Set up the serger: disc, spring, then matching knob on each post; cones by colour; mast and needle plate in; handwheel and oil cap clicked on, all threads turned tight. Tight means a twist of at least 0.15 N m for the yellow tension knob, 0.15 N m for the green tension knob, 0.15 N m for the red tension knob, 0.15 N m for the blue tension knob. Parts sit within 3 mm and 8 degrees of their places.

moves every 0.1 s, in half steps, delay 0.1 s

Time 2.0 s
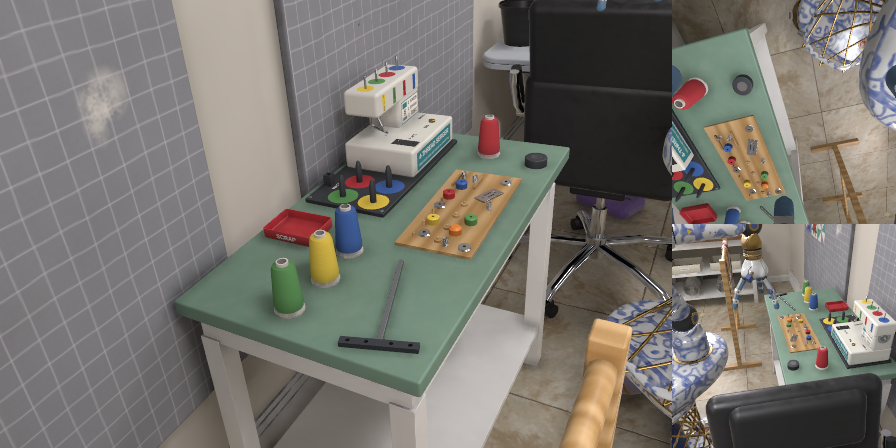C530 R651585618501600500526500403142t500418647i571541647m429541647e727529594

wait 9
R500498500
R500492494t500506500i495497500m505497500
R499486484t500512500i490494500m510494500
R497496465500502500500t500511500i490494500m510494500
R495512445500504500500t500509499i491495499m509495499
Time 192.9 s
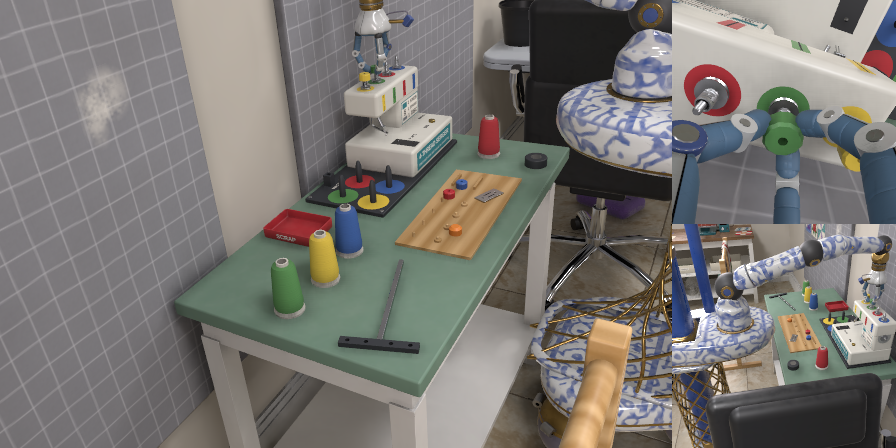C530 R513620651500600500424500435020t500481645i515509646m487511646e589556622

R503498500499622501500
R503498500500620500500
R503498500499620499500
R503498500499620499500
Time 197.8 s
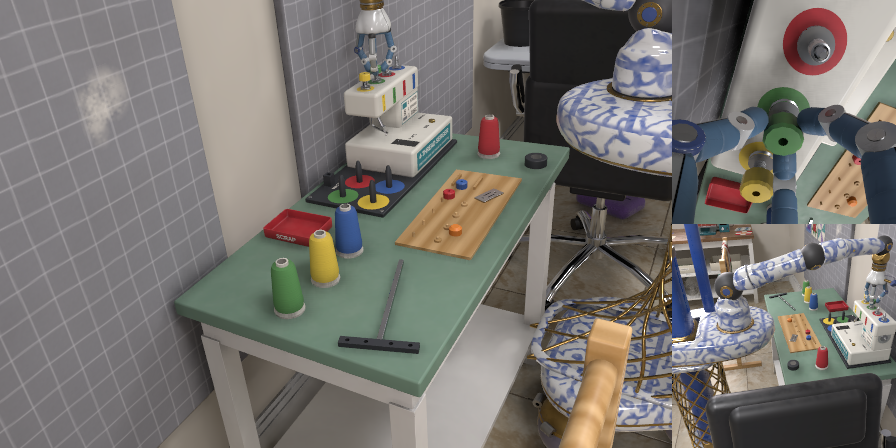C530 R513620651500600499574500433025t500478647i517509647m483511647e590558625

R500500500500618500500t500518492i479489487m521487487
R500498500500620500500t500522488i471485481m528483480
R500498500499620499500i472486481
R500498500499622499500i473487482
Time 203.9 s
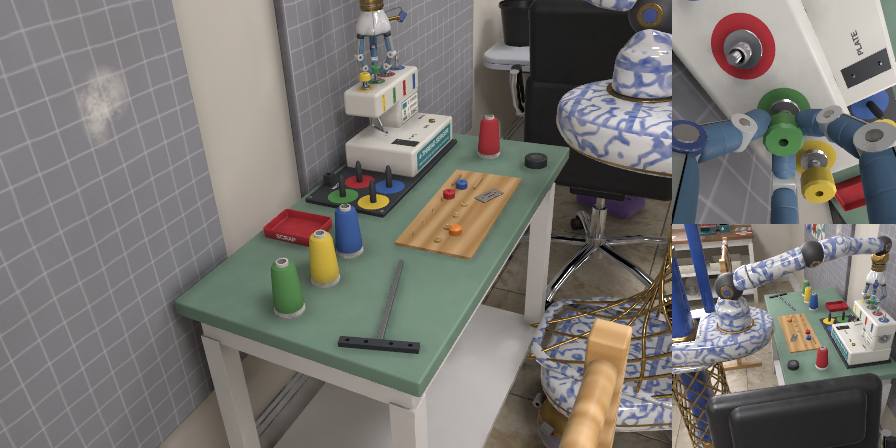C530 R513621651500600500489500401020t500481646i516509646m484509646e589556623

R503498500500620500500
R503498500500622500500i473485481
R501498499499622499500
R501498499499620499500
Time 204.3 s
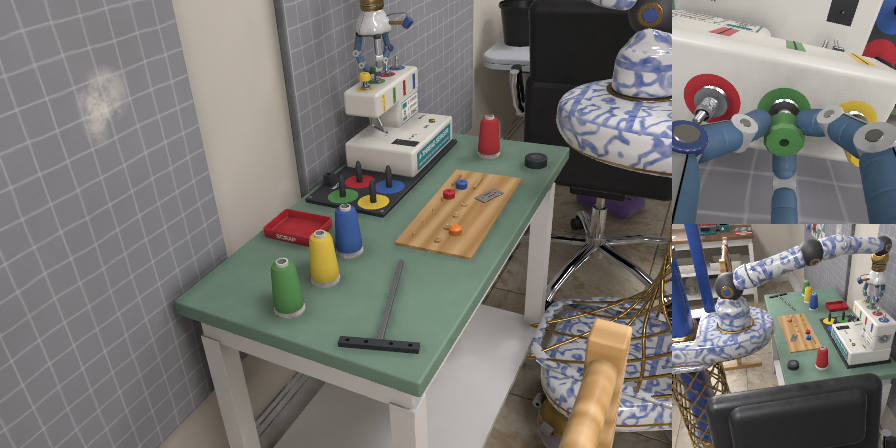C530 R513621651500600500417500444020t500482646i516509646m484509646e589555622

R501498499500620500500
R501498499500622500500
R500498500499622501500
R500498500499620501500e500498500
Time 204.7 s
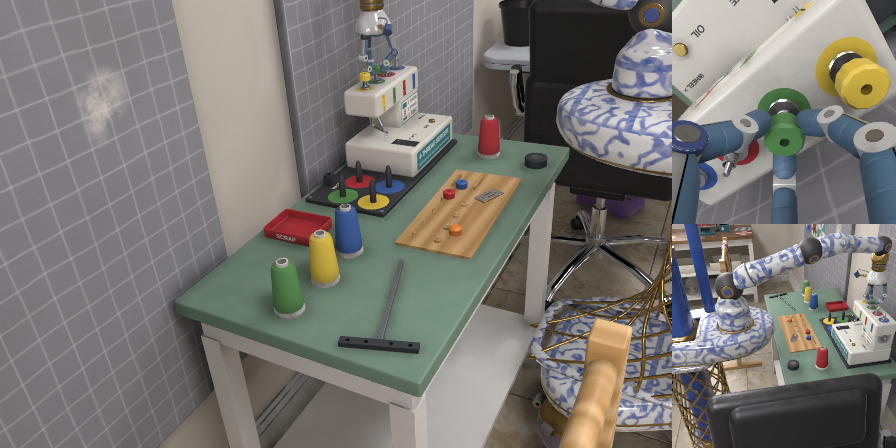C530 R513621651500600500404500528020t500482646i516509646m485509646e588554620

R500498500500620500500
R500498500499620499500
R500498500500622500500
R500498500500622500500
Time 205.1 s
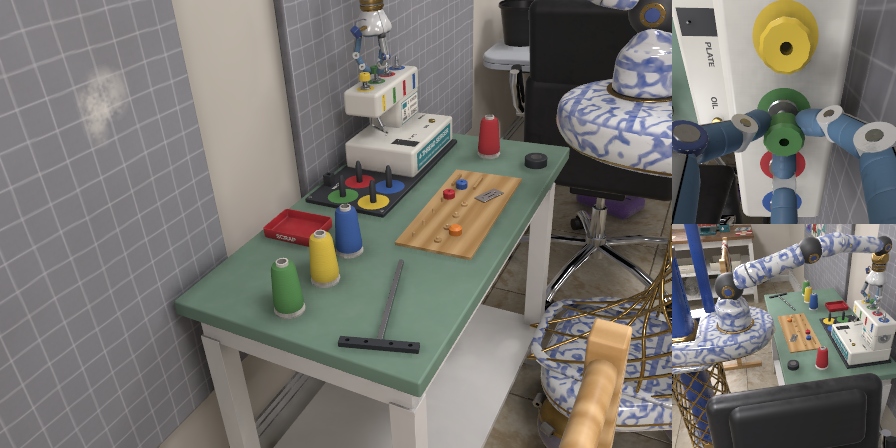C530 R513621651500600500459500591020t500482646i516509646m485509646e587554619

R500498500500612500500
R501498501499572501500
hold
R500498500500506500500t500518490i475487483m524485483
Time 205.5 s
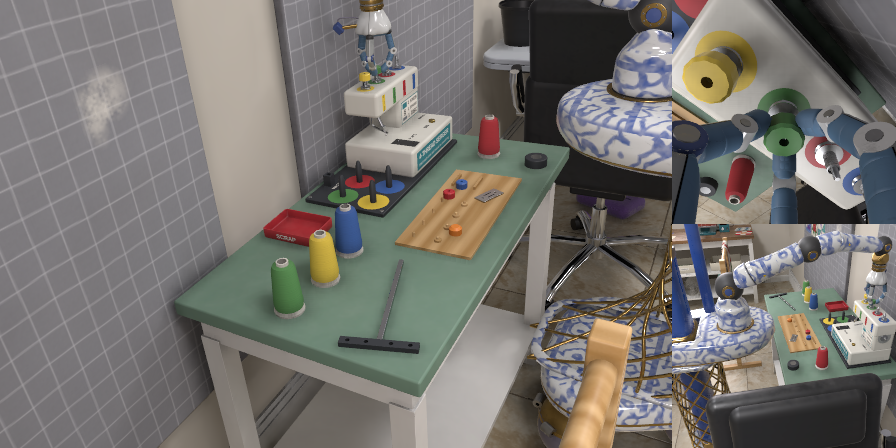C530 R513621651500600500532500595020t500482646i516509646m485509646e587553617

R500498500t500515492i479489487m520487487
Rt500518491i476487485m523485485
Rt500515493i480490488m519488488
Rt500505498i493496497m507496497
R500498500500502500500t500499500i500501500m500501500
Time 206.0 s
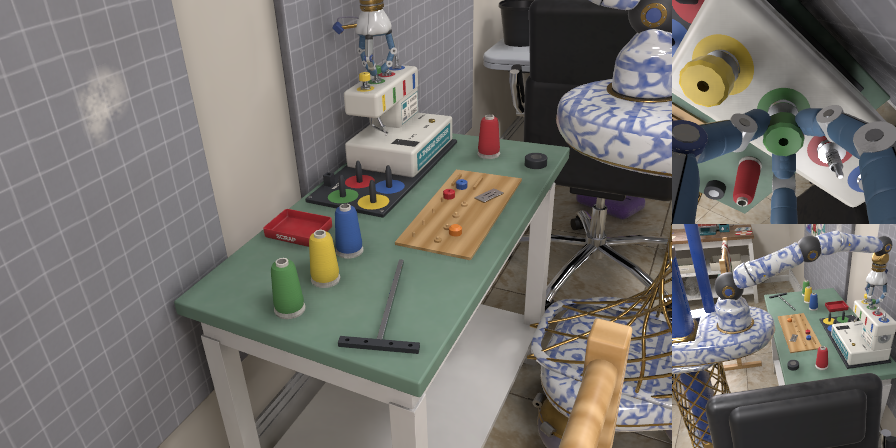C530 R513621651500600500534500594021t500481646i516508646m484509646e587553617

R500498500500496500500i501501500m499501500
R500500500500480500500t500499500i501501500m499501500
R500500500500440500500t500498499i501501499m499501499
R500500500500400500500i502501499m498501499
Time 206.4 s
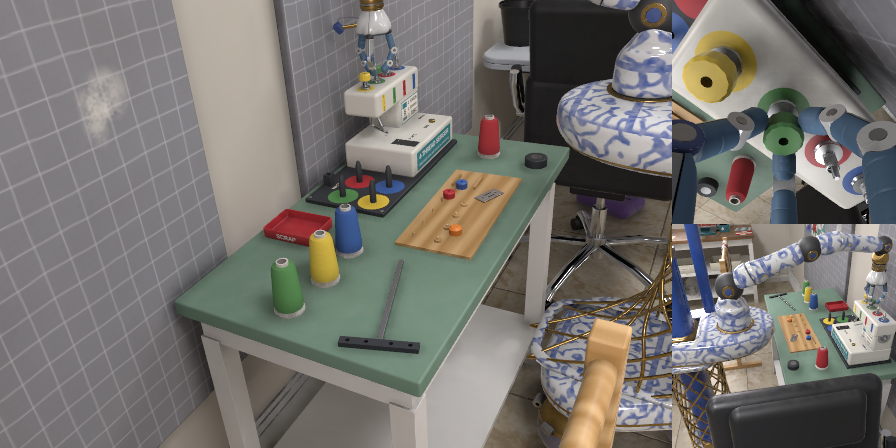C530 R513621651500600500524500597026t500479646i518510647m482511647e587554617

R500500500501380501500
R501500499500378500500t500501500i501500500
R503498500500378500500t500500501i502501501m498501501
R500500500500378500500t500499501
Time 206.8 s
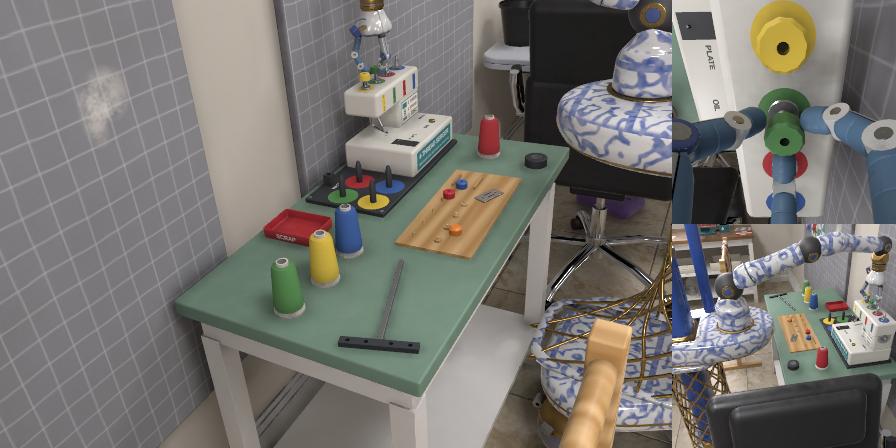C530 R513621651500600500435500576029t500478646i520511646m480512646e588554619

R500500500500376500500t500498501
R500500500500376500500i501501500e507508513
R500500500501376501500
R500500500501378501500
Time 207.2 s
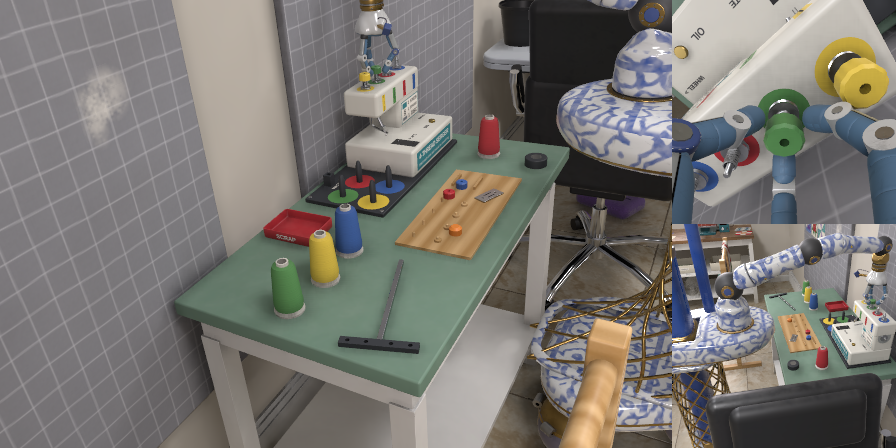C530 R513621651500600500400500508032t500476646i521512646m479512647e588555621

R501500499500378500500
R500498500501378499500
R500498500501376501500
R501500499500376500500
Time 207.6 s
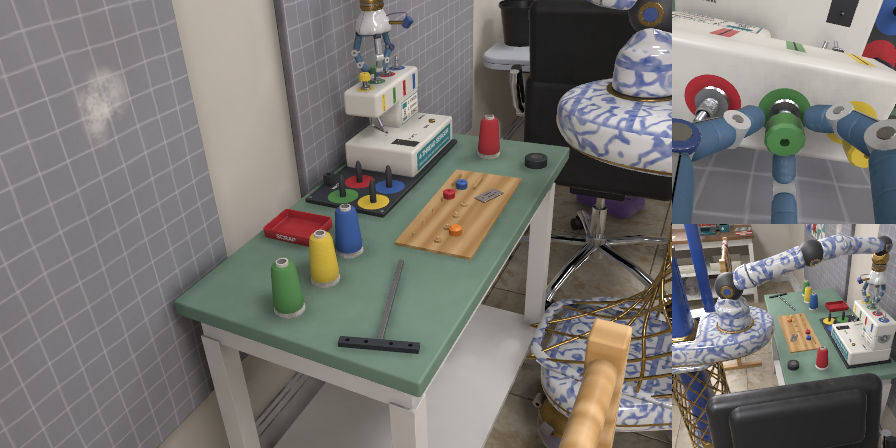C530 R513621651500600500431500428032t500476646i521512646m479512647e589556622

R500500500500376500500
R500500500501386501500
R500500500501426501500
hold
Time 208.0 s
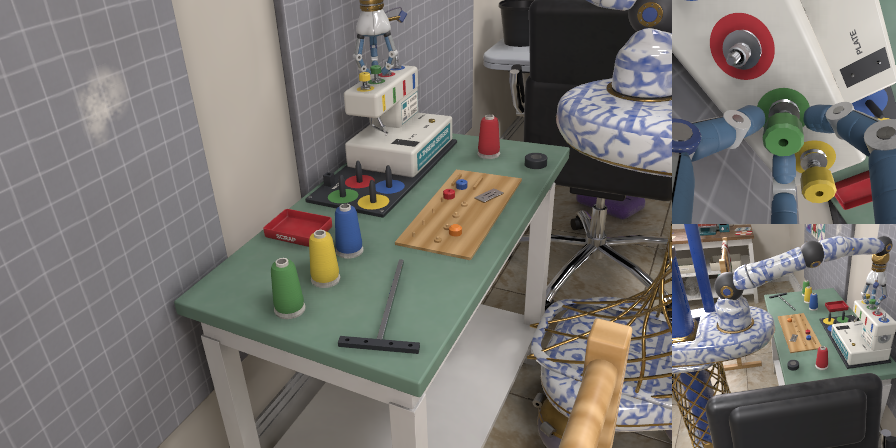C530 R513621651500600500507500400032t500476646i521512646m479512647e589557624

hold
R499498499500500500500
R500498500
hold
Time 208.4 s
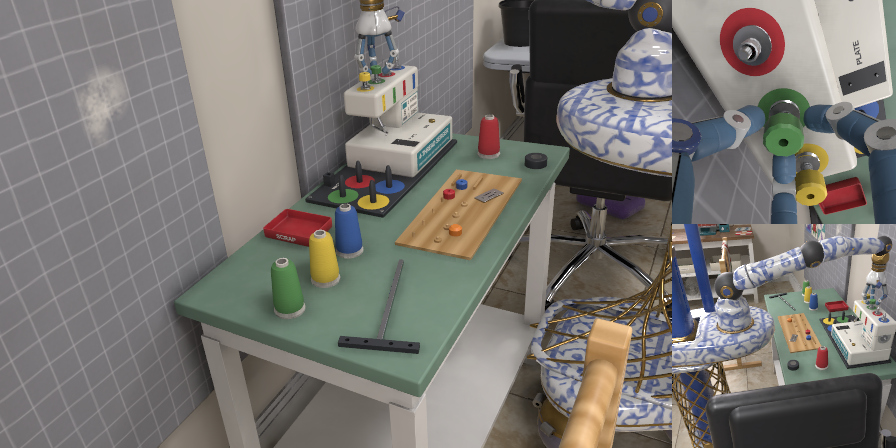C530 R513621651500600500513500401032t500476646i521512646m479512647e590556624

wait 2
R500500500500502500500t500505500i496498500m505497500
R500500500500506500500
R501500499500516500500t500505500i496498500m505497500
R501498499500530500500t500505500i496498500e500502503
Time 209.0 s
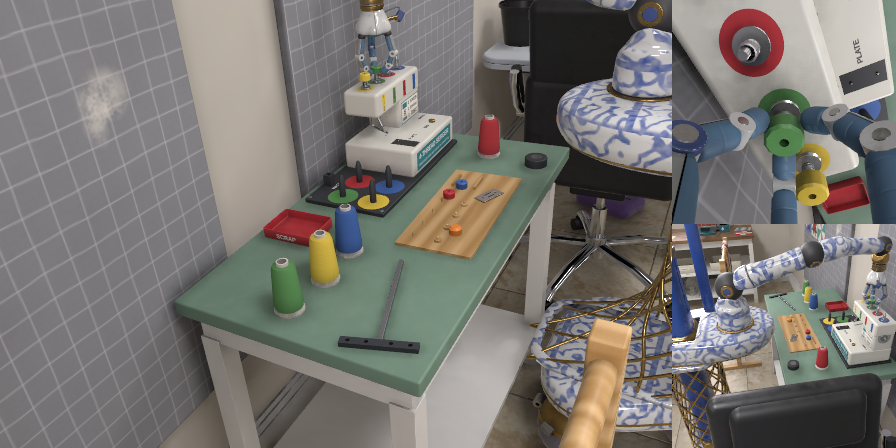C530 R513621651500600500510500400025t500480647i518511647m482510647e589557624

R500498500500564500500t500501500i499499500m502498499
R500500500500598500500t500510495i489493494m513492493
R500500500499616499500t500518490i479488487m523485485
R501498501499620499500t500524486i472485481m528481479
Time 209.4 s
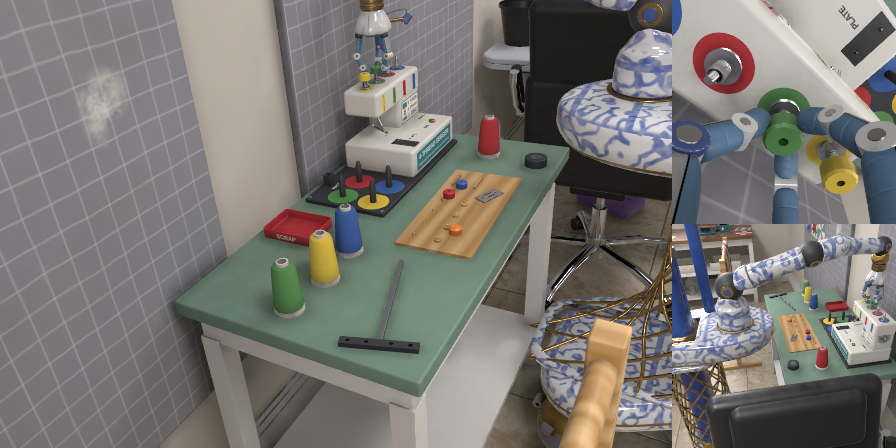C530 R513621651500600500458500409022t500481647i517509646m485511647e589556623

R503498500500622500500i473486482m526481480
R503498500500622500500t500520489i476488485m522481483
R501498499500622500500t500518491i478490487m518482486
R501498499500622500500t500519490i476489485m520480484
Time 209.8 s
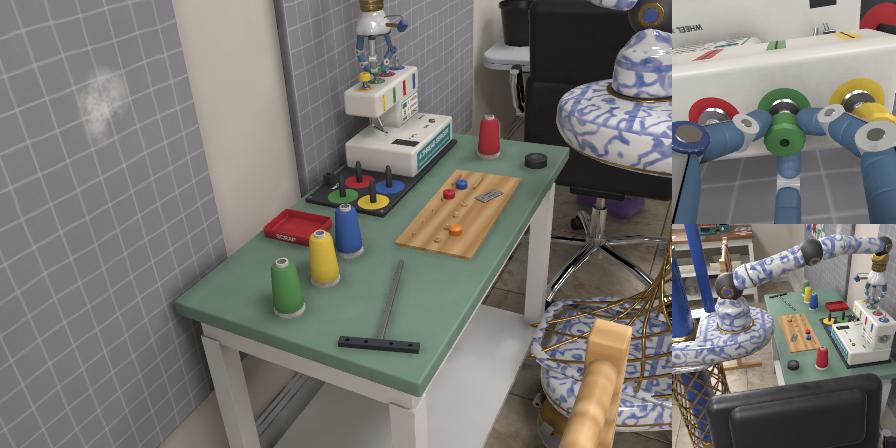C530 R513621651500600500403500474020t500482646i517508646m487512646e589555621

R501498499499620501500t500521488i473488483m522478482e503494500
R501498499497616500500t500522488i471488482m522476481
R501498499499590499500i471490482
R501500499500500500500i468492482m518474482
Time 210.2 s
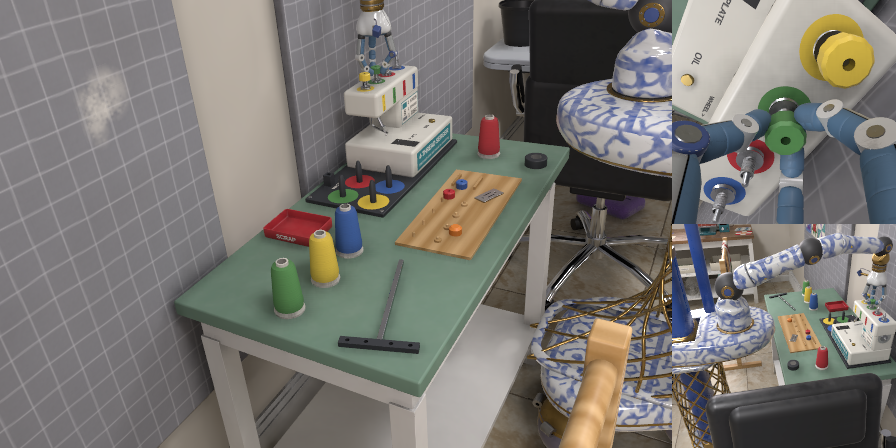C530 R513621651500600500416500554021t500482646i520505646m490513645e588555621

Ri467494481m516473482
R500498497
hold
Rm518473481
Ri470491482m519474482
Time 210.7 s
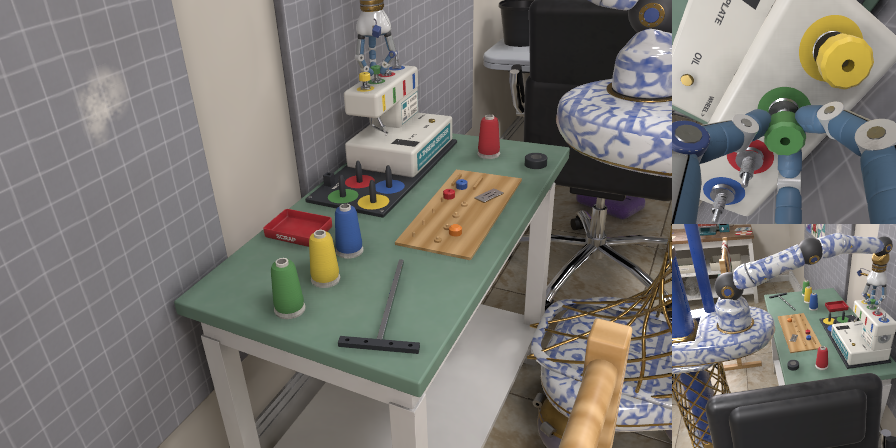C530 R513621651500600500411500546020t500482646i518507646m488512646e588555620

Rt500511495i485495493m511489493
Rt500499500i499500500m501500500
Ri501501500m499500500
Rt500498500i501501500m498500500
R500490500500498500500t500498500i501501500m498499500
R500474500500496500500t500497500i502502500m497500500
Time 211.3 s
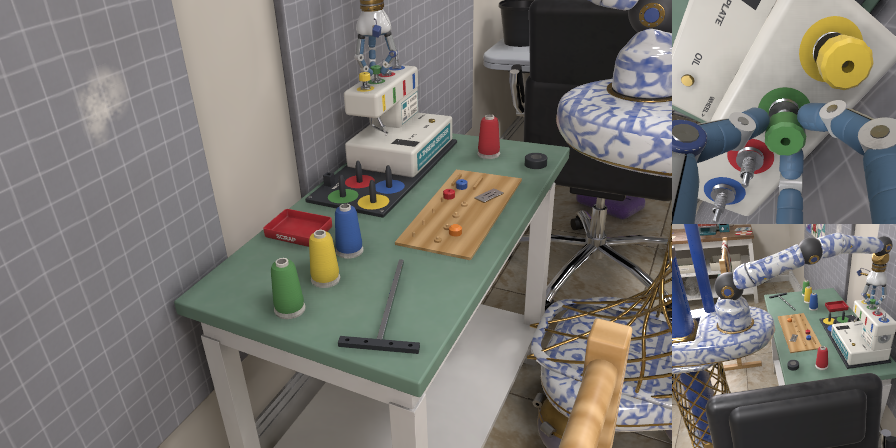C530 R513621651500600500411500546026t500479646i520508646m486515646e588555620

R504454493500486500500t500495500i504504500m492501500
R509440480500470500500i503504500m492500500
R520446460500454500500t500497500
R533466436500444500500i500502500
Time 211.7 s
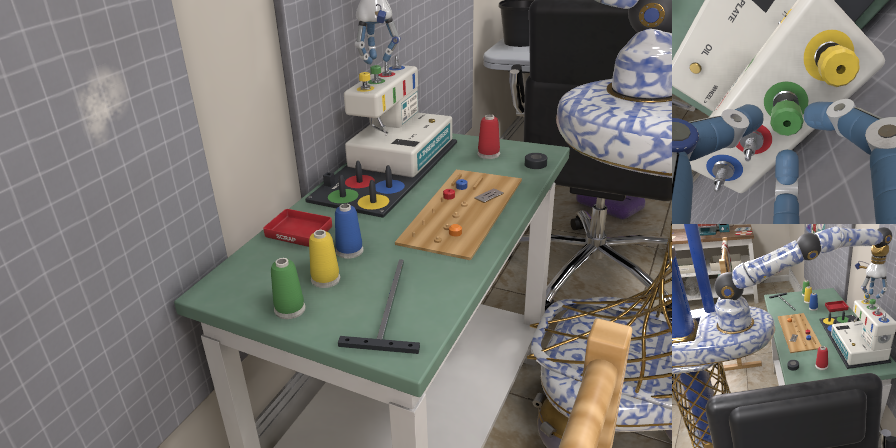C530 R514611648500600500405500532036t500474646i523512646m479514647e589550619

R544492421500432500500t500499500
R545512414500424500500
R542528416499418499500e542456504
R541538423499418499500e532474508
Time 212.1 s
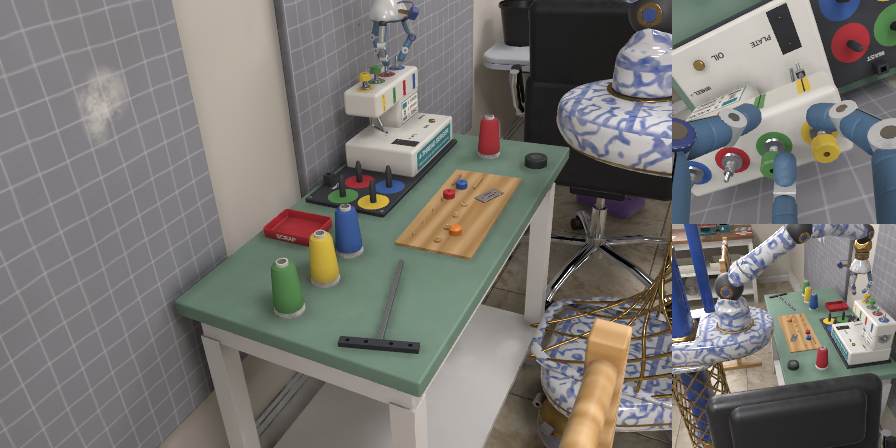C530 R523611632499600501402500482038t500473646i523513646m477514647e600534618

R538542429499418499500e524484508
R535542432499418499500
R533544436499416499500
R532548440500416500500
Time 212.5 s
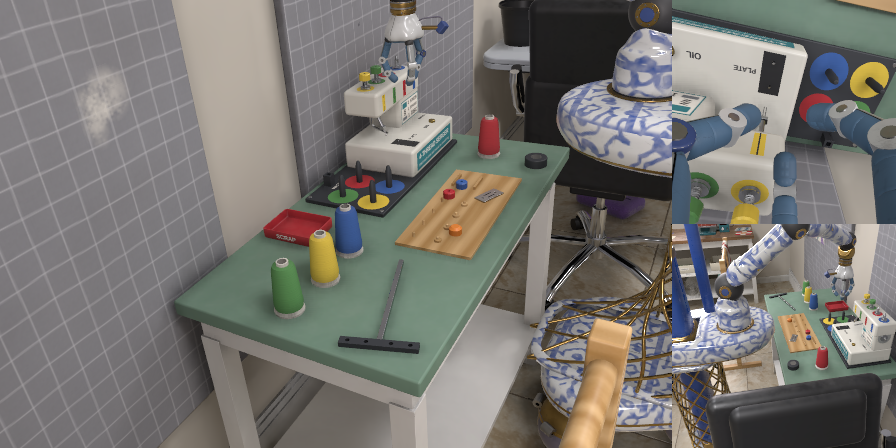C530 R530620617500600500430500429038t500473646i523513646m477514647e606529619

R532550440499418501500
R532552440497418500500
R530554442499418499500
R529556440500418500500e488524514
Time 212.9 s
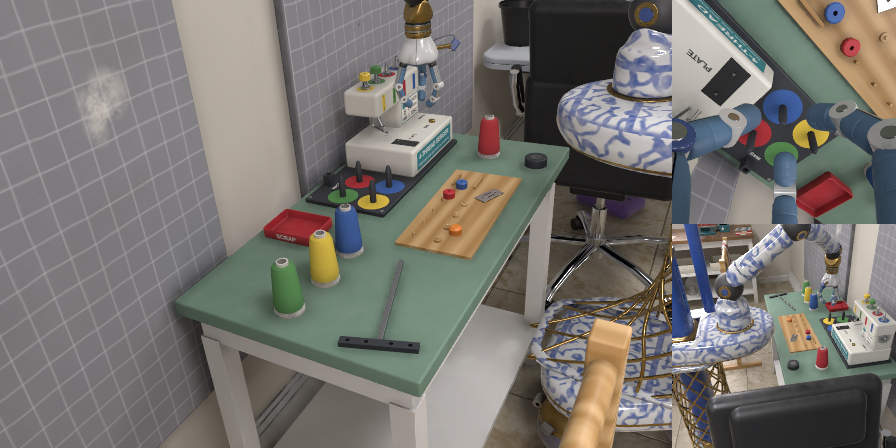C530 R537632603500600500491500400038t500473646i523513646m477514647e606531621

R529562440500418500500
R533568442500418500500
R532574440499418501500
R530582442499422501500
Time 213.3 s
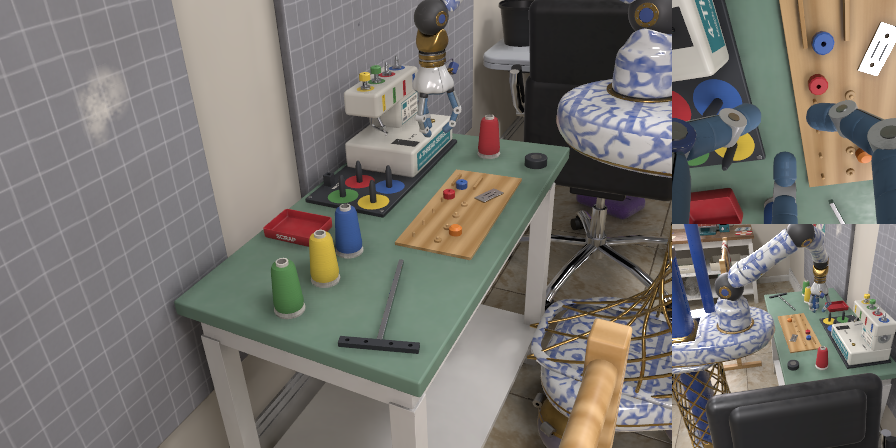C530 R543644592500600501542500409038t500473646i523513646m477514647e603535623

R526586451500432500500
R520584462500446500500e462552500
R512568478499464501500
R506552492499482501500
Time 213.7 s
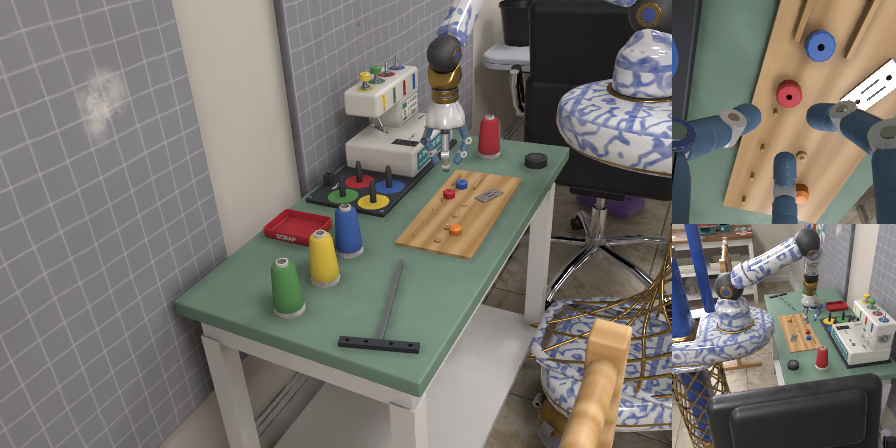C530 R547662583500600500578500437038t500473646i523513646m477514647e595545622

R501530499
R500512500
hold
hold
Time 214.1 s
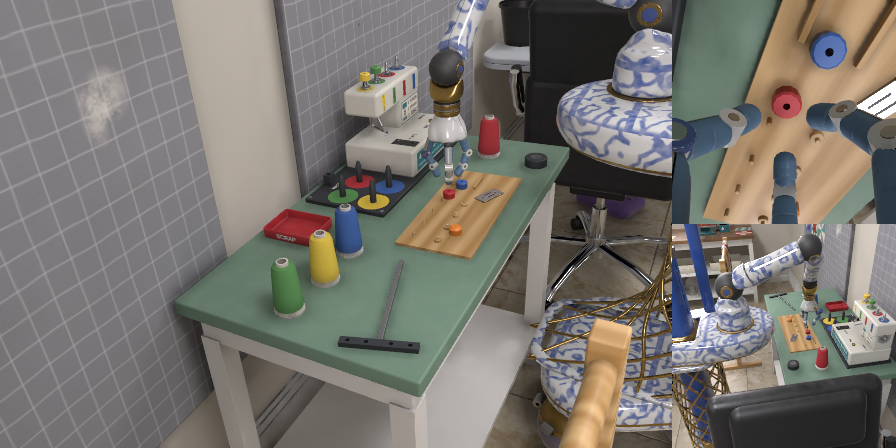C530 R548667582500600500581500441038t500473646i523513646m477514647e592550622

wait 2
R503508500
R503518500
R503528500
R503534500
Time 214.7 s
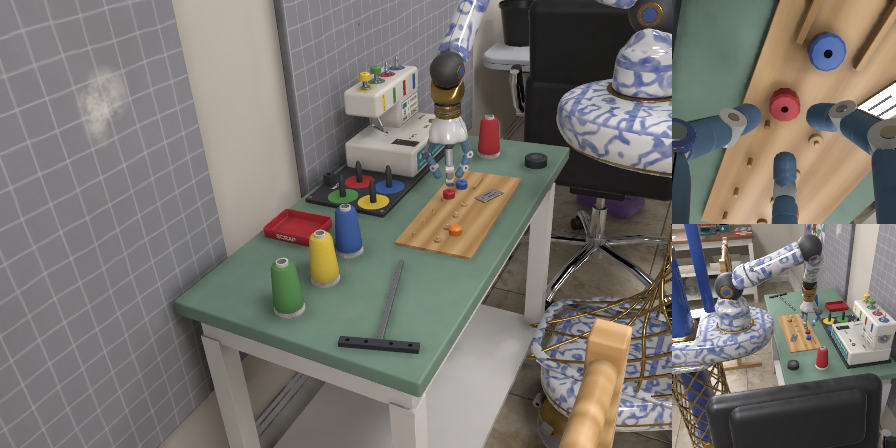C530 R548669582500600500581500441038t500473646i523513646m477514647e591551622

R501534499
R500532500
R500526500
R500518500
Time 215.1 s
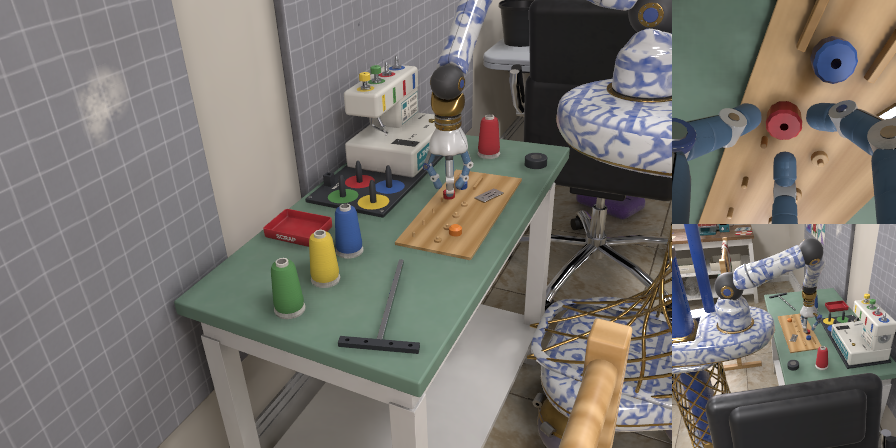C530 R548676582500600500581500441038t500473646i523513646m477514647e589555621

hold
hold
hold
R501500499t500505500i496498500m504497500
hold
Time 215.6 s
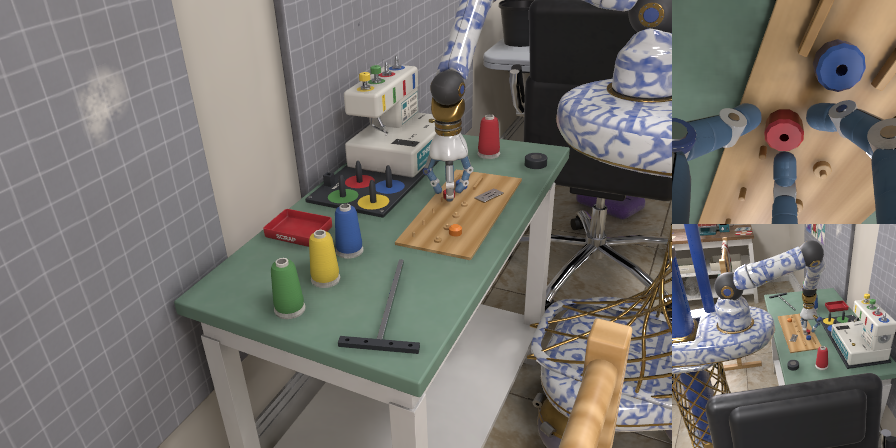C530 R548679582500600500581500441038t500473646i523513646m477514647e588557621

Rt500505500i496498500m504497500
Rt500505500i496498500m504497500
Rt500505500i496498500m504497500
Rt500505500i496498500m504497500
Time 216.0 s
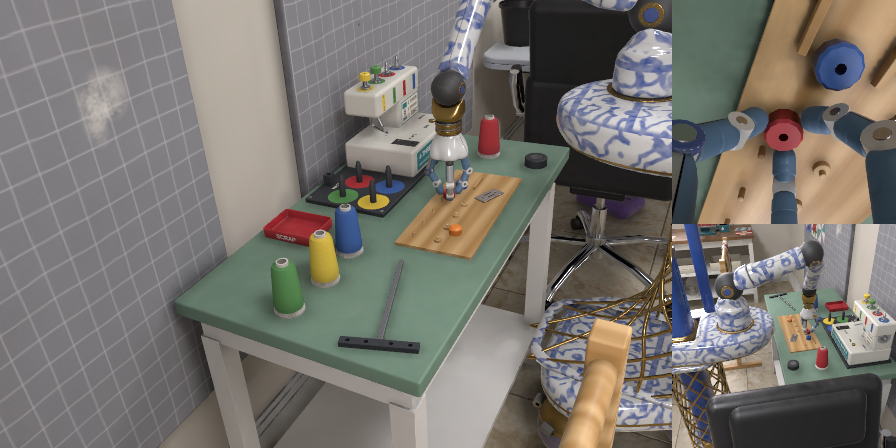C530 R548679582500600500581500441027t500479647i519511646m481511647e588557621

Rt500504499i495497498m505497498
Rt500512494i485491491m516491491
Rt500520488i475485483m526485482
Rt500522487i473484481m528484480
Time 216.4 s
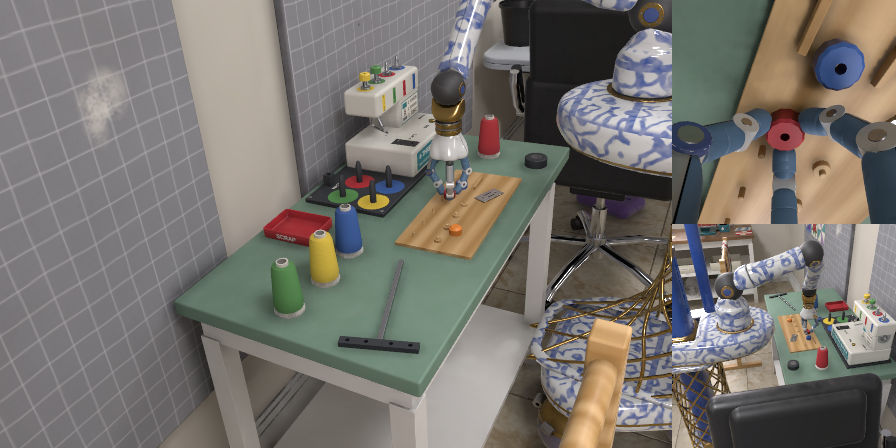C530 R548679582500600500581500441022t500482647i517510646m483510647e588557621

R500490500
R500474500
R498452507i473484481e519474512
R492430518e532464519
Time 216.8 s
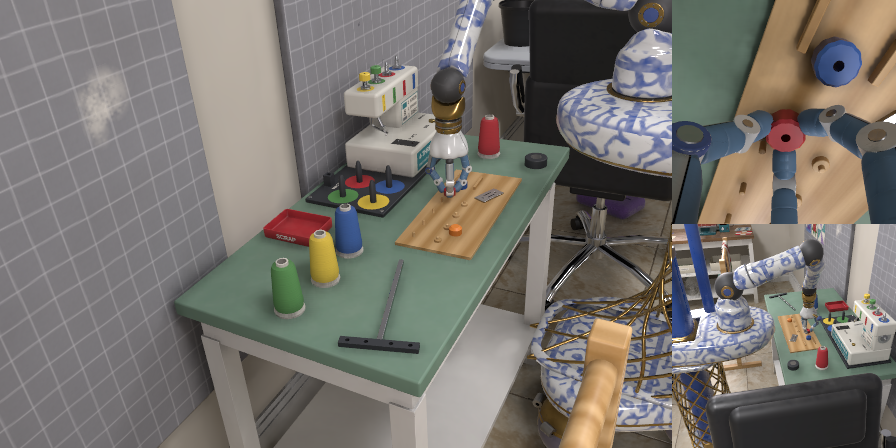C530 R548676582500600500581500441020t500483646i516510646m484509646e588555621

R488416534
R483412549
R478412564
R475414573
